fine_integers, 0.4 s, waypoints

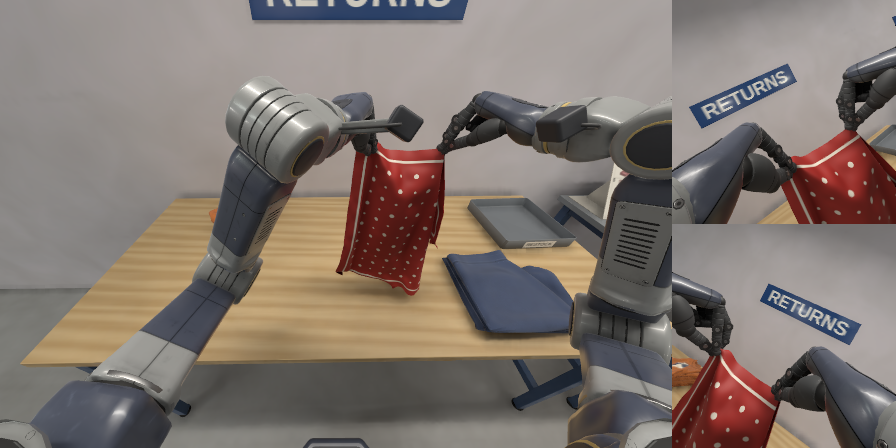R 516 -202 1312, 53 37 -76, 76 19 62, 0, tips 15 43 125, 24 46 124, 6 53 128, -10 43 55, -22 42 50. L 515 -61 1311, 53 -36 -77, -77 18 -61, 0, tips 13 -41 124, 23 -43 123, 9 -53 126, -10 -43 56, -22 -42 51. Base. Head 0 40. Camera 119 -2 1465, 76 0 -65, 0 -100 0
51631,-20169,131206,15999,22401,9556,0,1483,4350,12543,2428,4578,12416,609,5310,12790,-1002,4317,5523,-2192,4186,5032,51543,-6069,131099,-16228,22277,-9419,0,1292,-4128,12425,2325,-4268,12299,885,-5300,12616,-1004,-4301,5589,-2197,-4199,5058,0,0,0,-13,7006

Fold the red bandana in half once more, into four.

51938,-19700,131109,16071,22610,9483,0,1725,6751,11604,2071,3842,12145,483,3792,11983,-1015,4346,5505,-2134,4141,5029,51994,-5906,131844,-15966,22268,-9417,0,1726,-6156,11607,2005,-3807,12051,570,-4113,12005,-1050,-4338,5597,-2153,-4171,5008,-4,-2,-3,-13,7010
